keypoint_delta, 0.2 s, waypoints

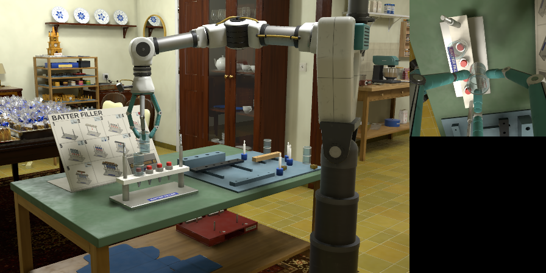R -206 295 1543, 1 100 1, -6 -1 100, 30, tips 0 -21 199, 19 11 199, -19 11 200. Base. Camera 507, 0 19 98, 100 0 0

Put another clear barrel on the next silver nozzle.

R517517466498500517498500487t500510497i487493496m514491495 B500500500
